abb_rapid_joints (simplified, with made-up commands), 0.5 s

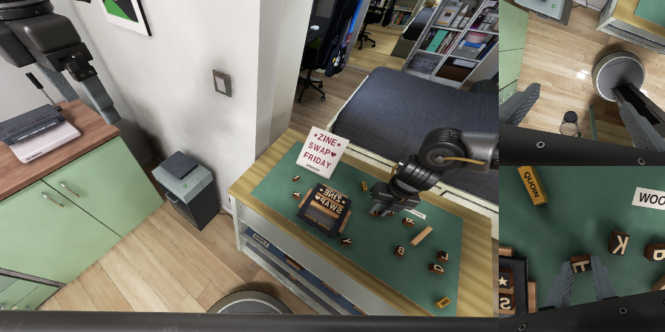R joints 94 59 -121 109 -63 -6 -27, 435 -422 34, -1 0 -100, -26 -97 0, 25. L joints 156 33 -125 116 -75 50 131, 410 270 449, 0 0 -100, -52 -86 0, 110. Torso joints 686. Camera 127 1 633, 64 1 -77, 1 -100 0
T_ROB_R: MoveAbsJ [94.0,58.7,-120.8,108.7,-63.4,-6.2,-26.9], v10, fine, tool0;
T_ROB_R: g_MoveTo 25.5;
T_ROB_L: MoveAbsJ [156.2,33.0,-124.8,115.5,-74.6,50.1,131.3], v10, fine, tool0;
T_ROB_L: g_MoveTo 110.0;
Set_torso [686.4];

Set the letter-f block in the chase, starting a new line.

T_ROB_R: MoveAbsJ [97.3,59.6,-119.3,111.7,-67.3,-4.5,-21.6], v60, fine, tool0;
T_ROB_R: g_MoveTo 14.1;
